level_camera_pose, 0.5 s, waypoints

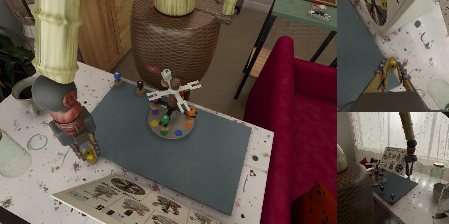R -215 618 293, -1 100 0, -77 -1 -64, 24. Camera 680, 4 80 59, 100 -5 0
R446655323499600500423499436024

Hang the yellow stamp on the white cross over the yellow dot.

R468624342499600500468500405019
